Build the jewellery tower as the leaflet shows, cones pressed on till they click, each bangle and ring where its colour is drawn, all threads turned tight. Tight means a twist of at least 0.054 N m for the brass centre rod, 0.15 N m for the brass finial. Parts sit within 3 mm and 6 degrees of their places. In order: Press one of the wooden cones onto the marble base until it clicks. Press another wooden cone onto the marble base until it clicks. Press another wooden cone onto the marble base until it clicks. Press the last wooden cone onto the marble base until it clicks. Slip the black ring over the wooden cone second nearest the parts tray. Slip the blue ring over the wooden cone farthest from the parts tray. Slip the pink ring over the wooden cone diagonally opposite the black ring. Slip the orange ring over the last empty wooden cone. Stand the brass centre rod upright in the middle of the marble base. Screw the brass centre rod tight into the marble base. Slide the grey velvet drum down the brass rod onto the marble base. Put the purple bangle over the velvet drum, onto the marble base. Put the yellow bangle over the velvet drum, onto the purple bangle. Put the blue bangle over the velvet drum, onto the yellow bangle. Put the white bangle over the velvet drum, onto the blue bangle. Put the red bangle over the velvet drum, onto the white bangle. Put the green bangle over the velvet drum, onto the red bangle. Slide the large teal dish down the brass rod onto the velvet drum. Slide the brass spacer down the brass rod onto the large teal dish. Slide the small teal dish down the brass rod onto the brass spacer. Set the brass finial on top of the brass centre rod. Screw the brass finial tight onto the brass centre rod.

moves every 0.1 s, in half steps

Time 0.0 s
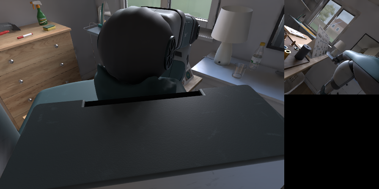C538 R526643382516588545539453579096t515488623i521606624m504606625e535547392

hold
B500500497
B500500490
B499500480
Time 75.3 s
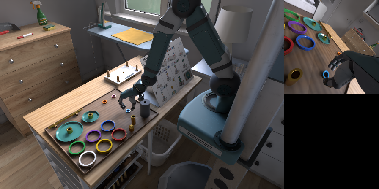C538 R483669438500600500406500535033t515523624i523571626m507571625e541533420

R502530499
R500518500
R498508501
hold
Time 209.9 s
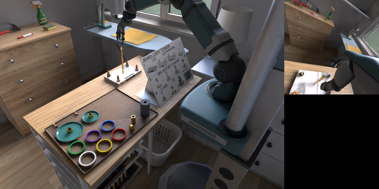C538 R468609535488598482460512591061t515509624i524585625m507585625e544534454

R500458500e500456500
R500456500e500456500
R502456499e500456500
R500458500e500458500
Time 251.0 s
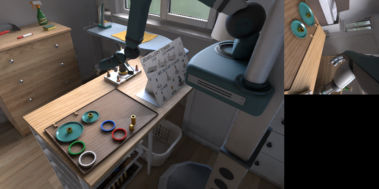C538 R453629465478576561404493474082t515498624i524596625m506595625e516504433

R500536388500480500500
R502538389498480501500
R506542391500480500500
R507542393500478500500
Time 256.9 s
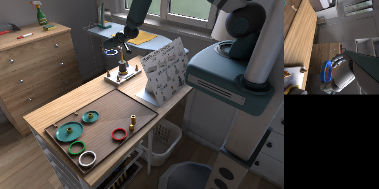C538 R458614505493577564400493498064t515508624i524590625m506585625e528499447

R529484608502516499500
R532488605500516500500t501506500
R534494597501516502500t501507500i499493501
R531502582501514502500t501508500m500499500
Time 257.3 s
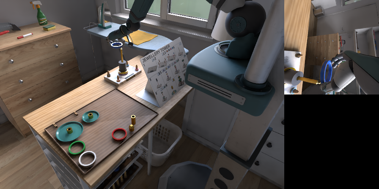C538 R464612527501577564401493510065t515507624i524590625m506585625e532502455

R524510556
R513512532502504499500t501510500i500492500
R506510513t501511500m500498500
R502504503i499491500
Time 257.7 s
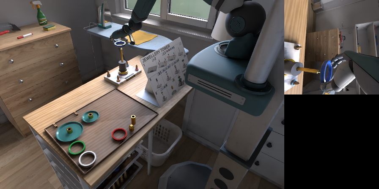C538 R467614535504576565401493514064t515508624i524590625m506584625e533506459

hold
Rt501510500
Rt501509500i499492500
R503510501
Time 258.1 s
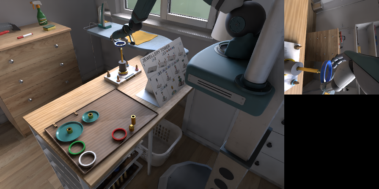C538 R467614535504576565401493514064t515508625i524590625m506584625e533506459

R506528498499502503500
R506554498
R503578501
R503596501
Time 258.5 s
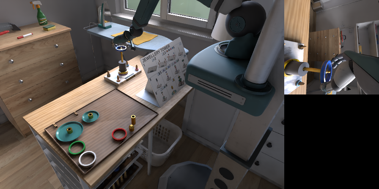C538 R468624535504576565401492515064t515508625i524590625m506584625e531514461

R500604500
R501608497
R499608498
R499600498
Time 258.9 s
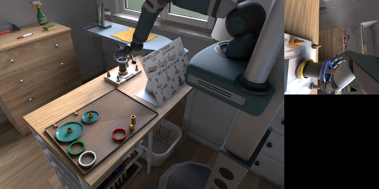C538 R468647535504576564401492515064t515508625i524590625m506584625e528532465

R499582498
R501558497
R501536497
R499518498
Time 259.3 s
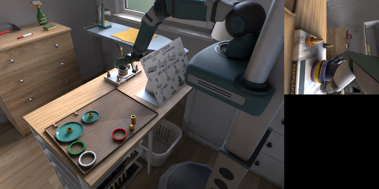C538 R468660535504576565401492515064t515508625i524590625m506584625e528545465

hold
hold
R500500500
Rt500509499m500499499
Rt500505500i500496500m500499500
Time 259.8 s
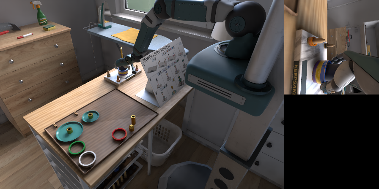C538 R468661535503576565401492515064t515508624i524590625m506584625e528546465

Rt501500500i500500501m500500501
Rt500498500i500502500m500502500
Rt500496500i500504500m500505500
Rt500492500i500507499m500510499
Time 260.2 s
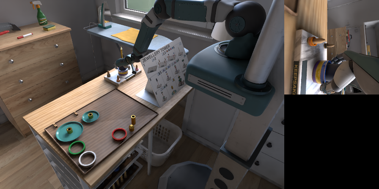C538 R468661535503576565401492515068t515506624i524592625m506586625e528546465

Ri500505500m500509500
Rt500496500i499500500
Ri500498500
R500490500i500498500
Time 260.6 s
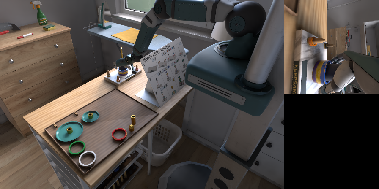C538 R468661535503576565401492515080t515499624i524595625m506594625e528546465

R500470500
R500442500
R500416500
R500398500
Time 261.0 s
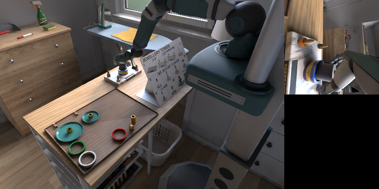C538 R468650535503576565401492515080t515499624i524595625m506595625e528536465

R501392502
R501392502
R501392502
R496408491
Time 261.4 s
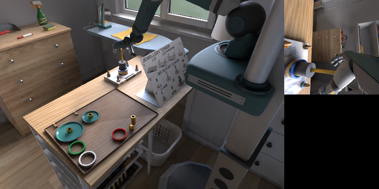C538 R468628535503576565401492514080t515499624i524595625m506595625e531516462

R490432473498496501500
R480460446496494500500
R467480419496490500500
R462494401496486500500
